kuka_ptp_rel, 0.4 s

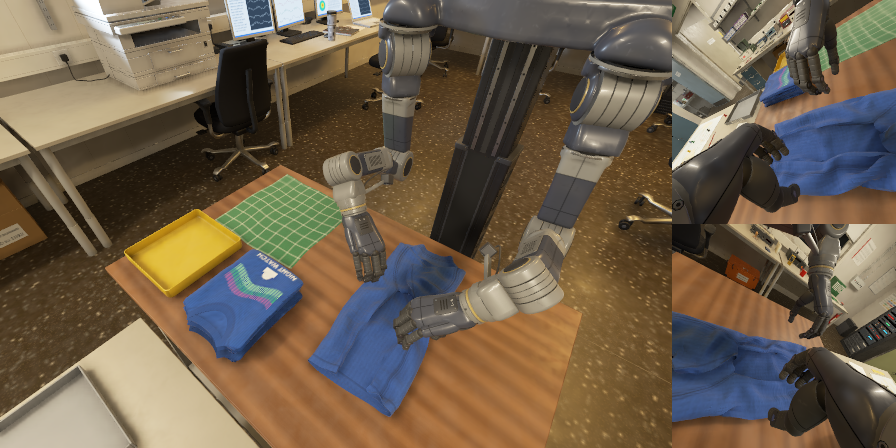R joints -50 3 45 108 32 -88 -54, 389 -60 912, 2 6 -100, 44 89 6, 44, tips 15 18 124, 21 76 125, 4 77 125, -13 77 122, -27 78 109. L joints 18 15 -18 95 39 -87 -54, 465 117 913, 3 -5 -100, -51 86 -6, 43, tips 15 -17 124, 21 -76 125, 4 -76 125, -13 -77 122, -27 -78 109. Torso joints 668. Base. Camera 834 195 1514, -57 -46 -68, -63 77 1

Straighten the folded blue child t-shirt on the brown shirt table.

R: PTP_REL {A1 1.12, A2 6.12, A3 0.73, A4 -9.70, A5 0.25, A6 -2.50, A7 -13.16}
R: GRIP(40.1)
R: SET_thumb({thumb_x 0.1, thumb_y 2.4, thumb_z -0.5})
R: SET_index({index_x 0.0, index_y -1.1, index_z 0.0})
R: SET_middle({middle_x 0.0, middle_y -1.2, middle_z 0.0})
L: PTP_REL {A1 -0.04, A2 7.05, A3 -3.79, A4 -13.20, A5 6.41, A6 2.27, A7 -8.96}
L: GRIP(42.1)
L: SET_thumb({thumb_x -0.1, thumb_y -1.2, thumb_z 0.0})
L: SET_index({index_x -0.5, index_y 1.2, index_z 0.0})
L: SET_ring({ring_x 0.0, ring_y 1.2, ring_z 0.0})
